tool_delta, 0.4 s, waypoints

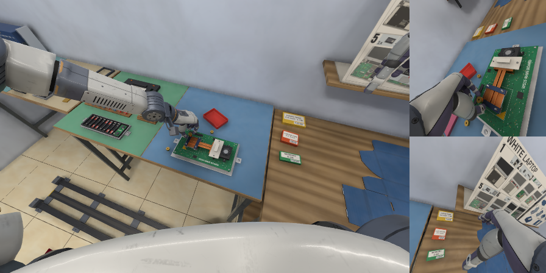R 416 208 325, 0 100 0, 73 0 68, 96, tips 15 -12 123, 21 106 124, 4 106 125, -13 107 122, -28 104 102. L -64 513 388, 0 100 0, -85 0 -53, 10, tips 15 -28 124, 15 -64 125, 7 -43 74, -10 -40 66, -21 -39 60. Base. Head -5 54. Camera 574, 0 81 59, 100 0 0

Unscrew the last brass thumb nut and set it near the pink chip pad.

R501499500 L499499500500500554501t500500500i500500500m500500500r500500500l500500500 B500500500
